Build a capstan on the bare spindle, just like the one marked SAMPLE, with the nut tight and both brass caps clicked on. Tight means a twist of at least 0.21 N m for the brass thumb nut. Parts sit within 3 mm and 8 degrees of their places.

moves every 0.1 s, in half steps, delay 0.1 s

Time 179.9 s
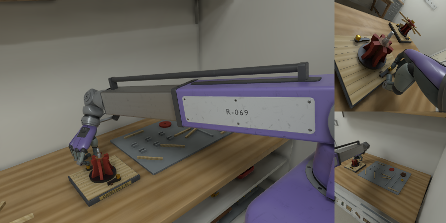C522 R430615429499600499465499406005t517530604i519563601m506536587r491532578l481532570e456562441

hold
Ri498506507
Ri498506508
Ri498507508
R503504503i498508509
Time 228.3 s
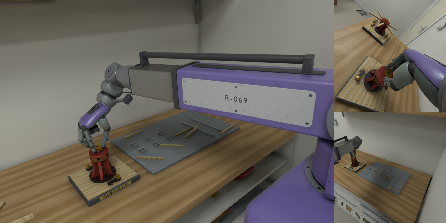C522 R444591418500600500417500445020t515528622i524563623m506564623r492530573l483531565e484540420

R503498499500588500500t502515495i498491498m500492497r500499496l501500496
R503498499500606500500t503517494i498489497m500491496r500499496l501500497
R503498499502616501500t503519493i498488497m499490496r500499496l501500497
R503498499502616501500r500499496l500500498
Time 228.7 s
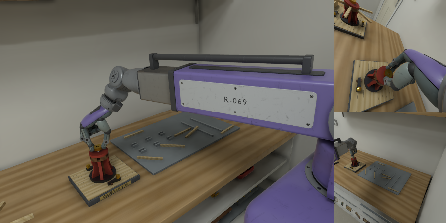C522 R444591418501600499400501502020t514529622i523564623m507564622r492529569l484530560e491540408

R503498499502618501500r500500496
R503498499502618501500i498487497r500500496l500501499
R503498499502618501500
R502498501503618499500
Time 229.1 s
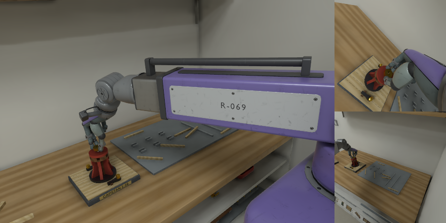C522 R444591418500600499425501566019t515530621i523564623m506564622r492529566l483530558e489540390

R502498501503618499500
R504498500503616499500
R504498500503616499500
R503496499501618498500
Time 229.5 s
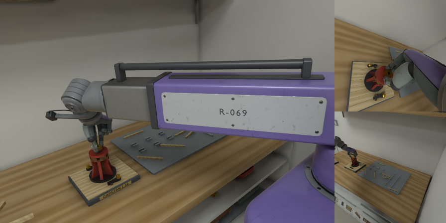C522 R444591418499600500505501600019t515529621i523563623m506563622r492529565l483531557e473540381

R503496499499618497500
R503498499499612497500t502513496i499492498m500495498
R503498499499596497500t500503500i500498500m500499500r500500499
R503496499499572497500t500499500i500501500m500501500r500500501
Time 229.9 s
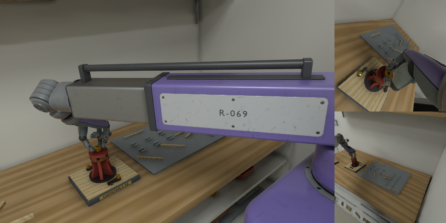C522 R444591418499600501574501568020t515528622i524563623m506563622r492529565l483531557e452540386

R503496499499540497500r499500500
Rt501500499i499501500m500501499r500500499
Rt501500500m500501500r500500499
Rt501497500i500504500m500503500
